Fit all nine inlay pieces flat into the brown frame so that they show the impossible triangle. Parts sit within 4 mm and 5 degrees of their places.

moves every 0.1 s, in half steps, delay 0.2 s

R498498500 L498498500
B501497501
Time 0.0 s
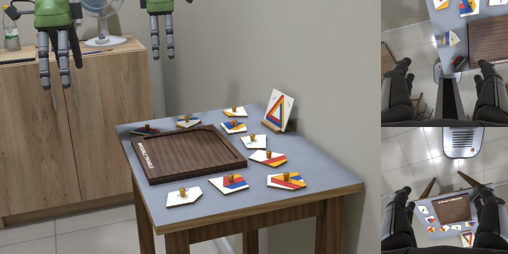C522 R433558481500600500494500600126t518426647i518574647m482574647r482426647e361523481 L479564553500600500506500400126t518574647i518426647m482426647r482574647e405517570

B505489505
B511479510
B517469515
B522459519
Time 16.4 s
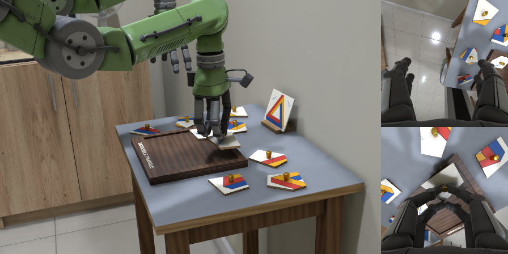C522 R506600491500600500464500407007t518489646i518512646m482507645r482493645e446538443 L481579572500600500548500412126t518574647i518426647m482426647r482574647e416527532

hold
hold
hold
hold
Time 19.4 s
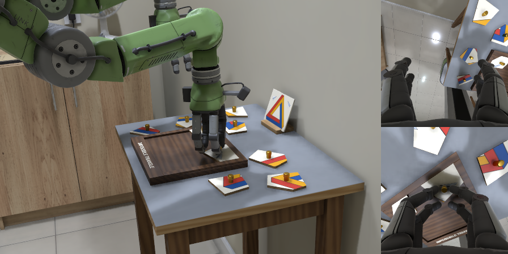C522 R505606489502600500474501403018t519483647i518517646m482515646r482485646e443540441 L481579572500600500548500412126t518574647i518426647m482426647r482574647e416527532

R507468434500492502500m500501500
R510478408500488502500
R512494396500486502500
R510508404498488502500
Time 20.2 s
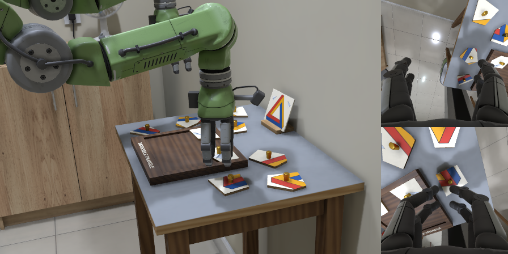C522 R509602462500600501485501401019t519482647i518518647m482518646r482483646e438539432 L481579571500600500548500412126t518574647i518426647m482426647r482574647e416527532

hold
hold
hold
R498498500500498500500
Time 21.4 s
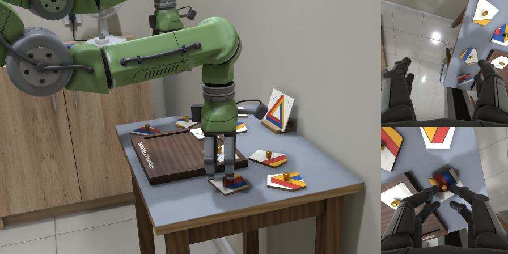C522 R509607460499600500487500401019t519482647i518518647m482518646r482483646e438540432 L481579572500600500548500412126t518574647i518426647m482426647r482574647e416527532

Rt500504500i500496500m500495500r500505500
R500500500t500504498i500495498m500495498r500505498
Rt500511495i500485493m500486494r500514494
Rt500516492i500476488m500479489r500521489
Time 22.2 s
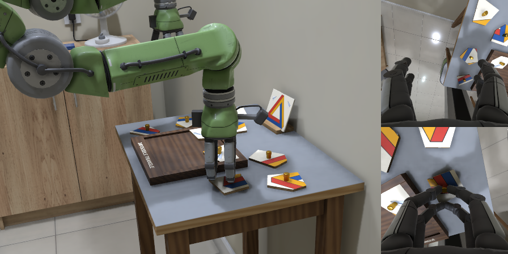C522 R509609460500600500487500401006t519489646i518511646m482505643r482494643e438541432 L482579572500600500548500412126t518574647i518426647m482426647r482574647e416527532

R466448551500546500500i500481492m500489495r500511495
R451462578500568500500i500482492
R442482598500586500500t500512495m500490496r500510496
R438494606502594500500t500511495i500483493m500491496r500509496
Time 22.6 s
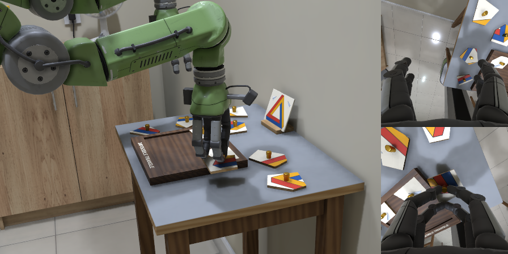C522 R505599468500600500463500407006t519490646i518512646m482506643r482494643e436540432 L481579571500600500548500412126t518574647i518426647m482426647r482574647e416527532

R440498606502596500500i500484493
R440500604502598502500t500510496i500485494m500492497r500508497
R442502600502596502500i500486494m500493497r500507497
R444504594502592502500t500509496m500494497r500506497
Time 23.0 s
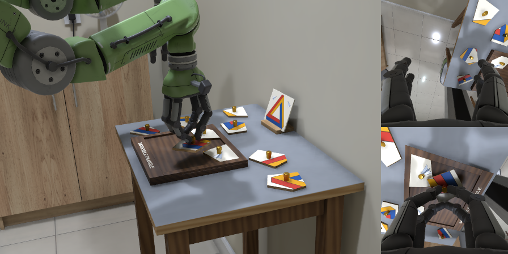C522 R492598491501600500412501452006t519489646i518512646m482506644r482494644e436542436 L481579572500600500548500412126t518574647i518426647m482426647r482574647e416527532

R451506584502584500500i500488495r500505498
R461516565502566500500t500508497i500489496m500496498r500504498
R474524541502546502500t500507497
R485520519502524502500r500504498
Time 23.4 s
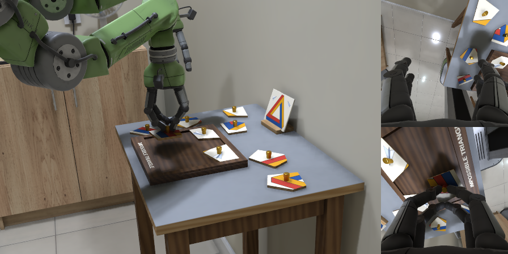C522 R482599508501600499400501509006t519489646i518512646m482506644r482494644e438543445 L481579572500600500548500412126t518574647i518426647m482426647r482574647e416527532

R494512506502508500500i500490496m500497499r500503499
hold
R500500498502500500500
R500498498t500506498
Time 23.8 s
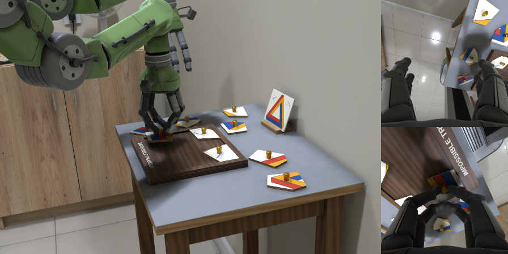C522 R478603514500600500405500530007t519489646i518512646m482506644r482494644e438544448 L481579572500600500548500412126t518574647i518426647m482426647r482574647e416527532

Rm500497499r500503499
hold
Ri500492497m500498499r500502499
Rt500505498i500493498m500499500r500501500
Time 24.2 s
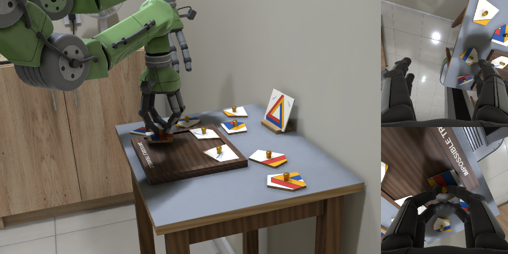C522 R478603514500600500405500530007t519489647i518512646m482507644r482493644e438545448 L481579572500600500548500412126t518574647i518426647m482426647r482574647e416527532

Rt500504498i500494498m500501500r500499500
R498500498i500495498
R496508498500496498500t500503499m500502500r500498500
R496516500502490496500t500504499i500493498m500499500r500501500
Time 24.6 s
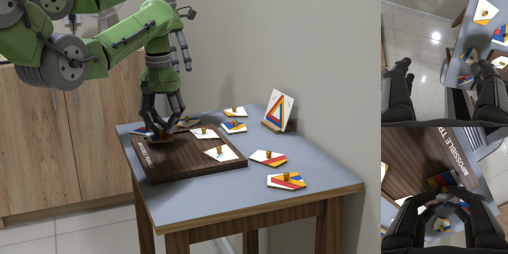C522 R478603514500600500405500530008t519489647i518512647m482507645r482493645e438545448 L481579572500600500548500412126t518574647i518426647m482426647r482574647e416527532

R494514502t500507497i500490496m500496498r500504498
R490506504t500508497i500489496m500495498r500505498
Rt500507497i500491496m500497499r500503499
R494500500t500506498i500492497m500498500r500502500
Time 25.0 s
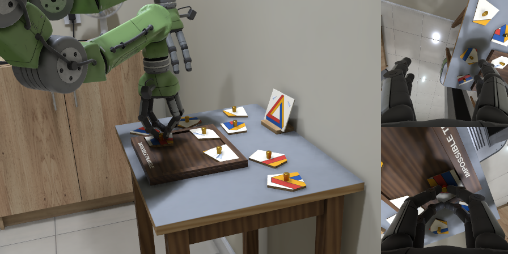C522 R477606515502600501403501526007t519489647i518512647m482507644r482493644e438545447 L481579572500600500548500412126t518574647i518426647m482426647r482574647e416527532

Rt500506498i500493497m500499500r500501500
Rt500505498i500494498
Ri500496498m500501500r500499500
Rt500504499i500497499m500502501r500498501
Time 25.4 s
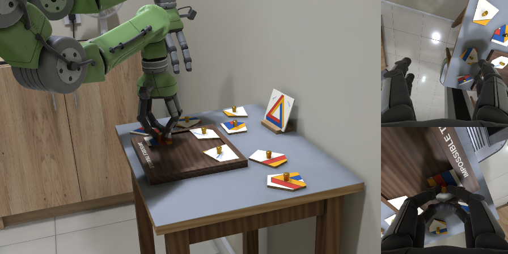C522 R477606515502600501403501526008t519488647i518511646m482508645r482492645e437546447 L481579572500600500548500412126t518574647i518426647m482426647r482574647e416527532

Ri500498499
Rt500505498i500497499m500501500r500499500
Rt500504498i500498499m500501500r500499500
Ri500499499m500502500r500498500
Rt500503499i500499500
Rt500501500i500499500m500499500r500501500
R498498498t500499500i500500501m500499500r500501500
Rt500499500i500501500m500501500r500499500
R498498498t500498500i500502500m500502500r500498500
Rt500498500i500503500m500503500r500497500
Rt500495499i500505499m500505500r500495500
Rt500497499i500504500m500506501r500495501
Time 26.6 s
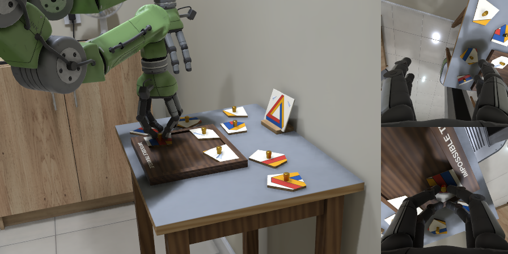C522 R477606515502600501403501526012t519485647i518513647m482510645r482490645e437546447 L481579572500600500548500412126t518574647i518426647m482426647r482574647e416527532

Rr500495501
R498492498m500503501
R500482498m500502501
R514472493500494500500
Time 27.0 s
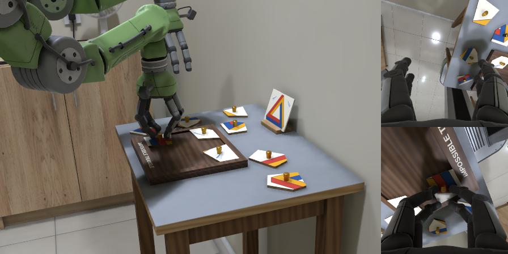C522 R477606515502600501403501526020t519481647i518517646m482516646r482485646e437546447 L481579572500600500548500412126t518574647i518426647m482426647r482574647e416527532

R537466481500484500500r500499501
R565474469498470500500
R592486456498460500500
R610494448498454500500
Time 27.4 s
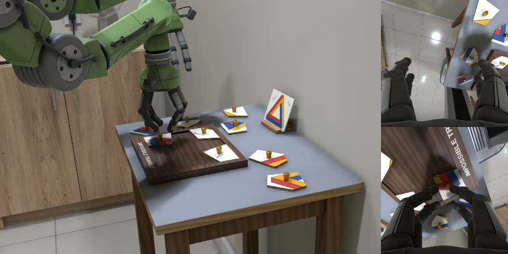C522 R480601513501600502402501520020t519482647i518518647m482517647r482483646e438544447 L481579572500600500548499412126t518574647i518426647m482426647r482574647e416527532

R616498445498450500500
R614500445498450500500
R612498444500450498500
R610500444500452498500
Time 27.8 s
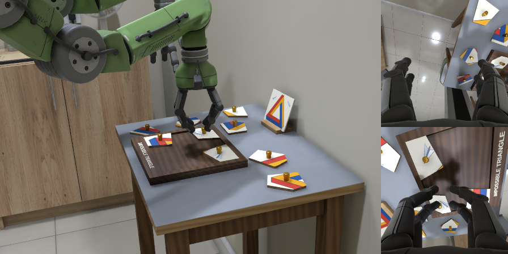C522 R502599503500600501401500488020t519482647i518518647m482518647r482482647e448541449 L481579572500600500548500412126t518574647i518426647m482426647r482574647e416527532

R602502448500456498500
R582508457498464498500
R555514472498476498500
R527516485500488498500
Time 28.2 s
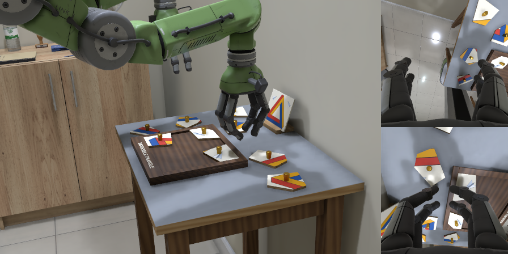C522 R526600492499600501411500454020t519482647i518518647m482518647r482482647e461536450 L481579572500600500548500412126t518574647i518426647m482426647r482574647e415527532

R508510494500494498500
hold
hold
hold
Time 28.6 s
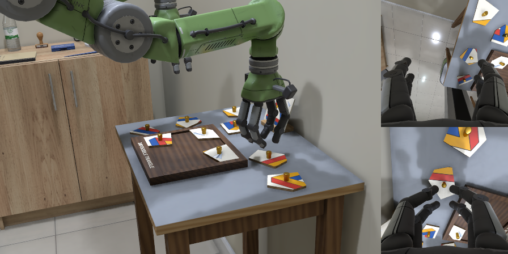C522 R534603488500600500417500444020t519482647i518518647m482518647r482482647e467534450 L482579572500600500548500412126t518574647i518426647m482426647r482574647e415527532

hold
hold
R498512500
R498522500
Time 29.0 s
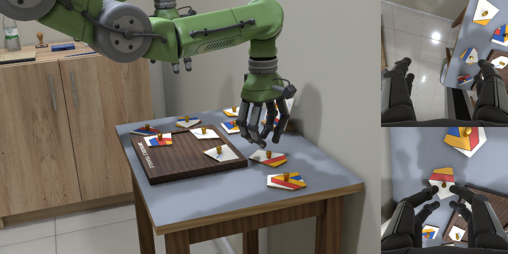C522 R534603488500600500417500444020t519482647i518518647m482518647r482482647e467534450 L481579572500600500548500412126t518574647i518426647m482426647r482574647e415527532

R498524500
R500522500t500503500i500497500m500497500r500504500
R498516498t500505500i500495500m500495500r500506500
R498510498i500495500m500495500r500506500
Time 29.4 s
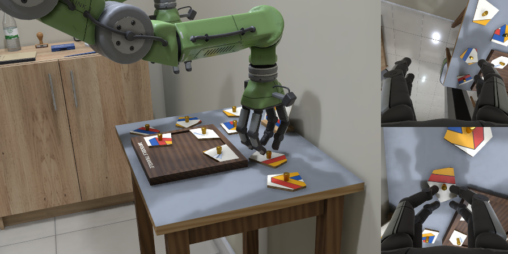C522 R534607488500600500417500444020t519482647i518518647m482517647r482482647e467534451 L481579572500600500548500412126t518574647i518426647m482426647r482574647e415527532

Ri500498500m500498500r500502500
Rt500507497i500489495m500489495r500511495
Rt500515493i500478489m500478489r500522489
Rt499519491i500474486m500475486r500526486
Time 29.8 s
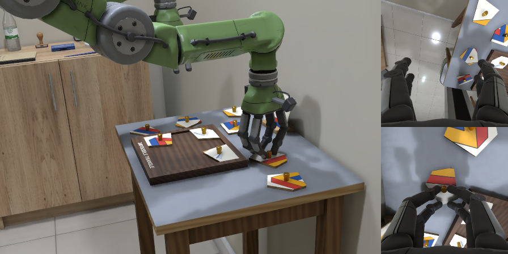C522 R534610488500600500417500444010t519486646i518513647m482513647r482488647e468535451 L481579572500600500548500412126t518574647i518426647m482426647r482574647e415527532

R498496498t499519491i500474486m500478488r500522487
R496482500r500521488
R490464504500504500500t500517491i500475487m500480489
R467448519500514498500t501516492i500476488m500481490r500519490
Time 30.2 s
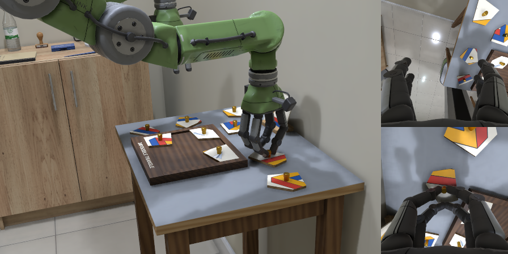C522 R534609488500600500417500444005t518489645i518510645m482505643r482495643e467535451 L481579572500600500548500412126t518574647i518426647m482426647r482574647e415527532

R443444536498524496500i500477489m500482491r500518491
R418462551496534494500
R404482560498542494500t500515493i500479489m500483491r500517491
R397496564498546494500t499514494i500480490m500485492r500516492
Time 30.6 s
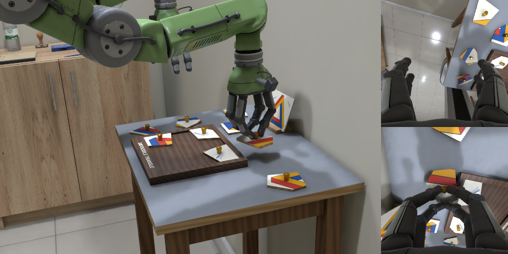C522 R526599494503600499411502455005t519489645i518510645m482506644r482495644e462536451 L482579572500600500548500412126t518574647i518426647m482426647r482574647e415527532

R397500564498546494500t499513494i500481491m500486493r500515492
R399504562498544494500t500512495i500482492r500514493
R406508558500542494500i500483492m500488494r500513493
R424514547502534494500t500511495i500484493r500512494
